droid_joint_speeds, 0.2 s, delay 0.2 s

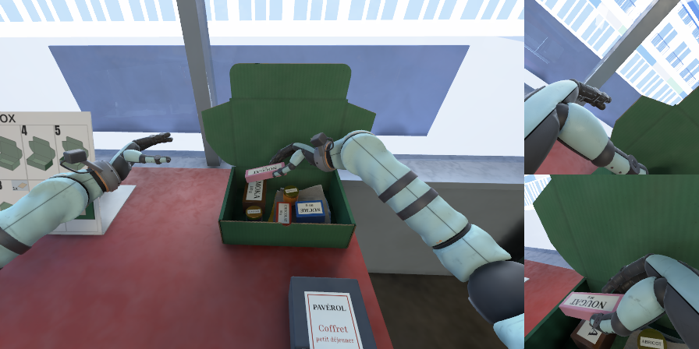R joints 71 34 -32 76 90 -59 65, 675 -10 944, -11 81 -58, 99 12 -2, 26, tips 12 17 104, 17 56 105, 3 55 105. L joints 45 66 -24 98 101 -10 66, 653 233 1012, 32 -95 1, -95 -32 0, 81, tips 13 10 103, 17 -90 104, 3 -90 105. Torso joints 157. Base. Head 2 24. Camera 216 4 1281, 79 3 -62, 3 -100 -1

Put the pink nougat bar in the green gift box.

[-0.06, -0.16, -0.02, -0.22, -0.06, 0.17, -0.23, 0.87, 0.000, 0.000, 0.000, 0.000, 0.000, 0.000, 0.000, 0.000, 0.000, 0.00, 0.00, 0.00, 0.00, 0.00, 0.00, -0.01, 0.00, 0.000, 0.000, 0.000, 0.000, 0.000, 0.000, 0.000, 0.000, 0.000, 0.000, 0.000, 0.000, 0.00, 0.00, 0.00]
